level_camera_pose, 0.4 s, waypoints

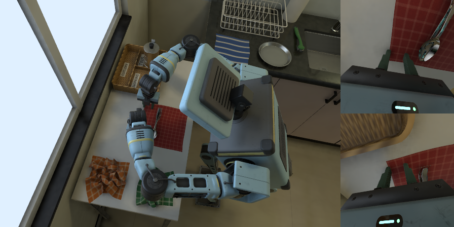R -34 1170 715, -1 100 0, 98 1 -19, 35. L -71 1170 522, 0 100 0, 98 0 -20, 35. Base. Camera 1183, 6 87 50, 100 -7 0
R492793429499600500598501481035 L482793380500600500598500480035 B500500500

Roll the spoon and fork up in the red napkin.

R493793429499600501598501481017 L484793380500600500598500480016
